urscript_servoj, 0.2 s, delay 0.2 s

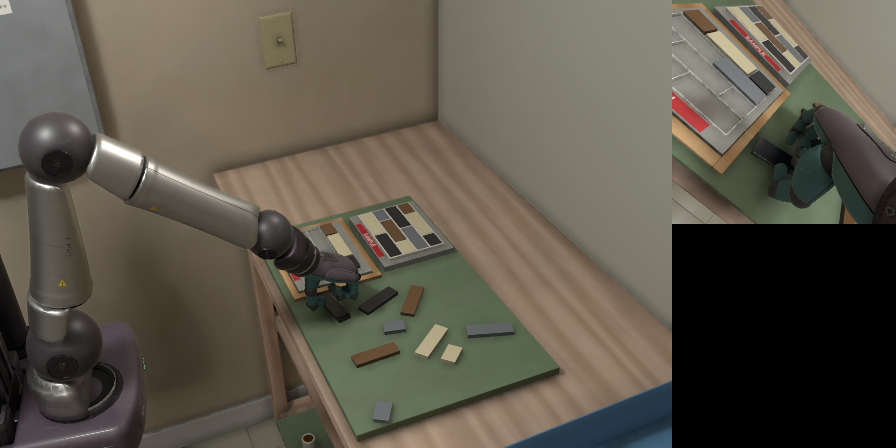R joints 0 12 5 117 29 17 -40, 508 80 31, 0 0 -100, 94 34 0, 15, tips 17 26 106, 17 68 107, 6 43 74, -10 40 66, -21 39 59. Torso joints 560. Base. Camera 344 -1052 969, 13 82 -56, 98 -20 -7
servoj([0.0079, 0.2133, 0.0927, 2.0339, 0.4987, 0.3047, -0.6984])
rq_move(215)
set_thumb([0.017, 0.026, 0.106])
set_index([0.017, 0.068, 0.107])
set_middle([0.006, 0.043, 0.074])
set_ring([-0.010, 0.040, 0.066])
set_little([-0.021, 0.039, 0.059])
set_torso([0.560])
set_base([0.000, 0.000, 0.0000])

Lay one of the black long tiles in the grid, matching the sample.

servoj([0.0133, 0.2258, 0.1012, 2.0415, 0.5074, 0.2799, -0.7142])
rq_move(214)
set_thumb([0.017, 0.025, 0.107])
set_middle([0.006, 0.044, 0.074])
set_base([0.000, 0.000, -0.0001])
